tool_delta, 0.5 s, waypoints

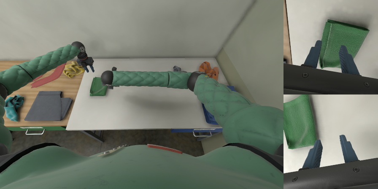R -218 699 510, -14 90 42, 99 15 2, 38. L -433 722 677, 5 99 -8, 100 -5 0, 38. Base. Head 0 58. Camera 1674, 0 85 52, 100 0 0

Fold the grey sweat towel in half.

R509608477496500497500 L500500500 B500501500 E500500
